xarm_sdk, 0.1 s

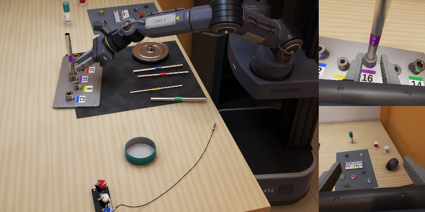R 356 -292 330, 91 -6 -40, -1 -99 12, 110. L 761 233 68, 83 -1 -56, 2 -100 5, 30. Camera 599 1550 945, -6 -77 -63, -100 8 0
right.set_servo_cartesian([356.4, -292.4, 329.8, 163.1, -65.3, 14.6])
right.set_gripper_position(850)
left.set_servo_cartesian([760.5, 232.7, 68.0, 175.3, -55.6, 5.2])
left.set_gripper_position(231)

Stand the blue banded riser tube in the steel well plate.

left.set_servo_cartesian([730.5, 229.9, 79.0, 158.5, -51.1, 26.9])
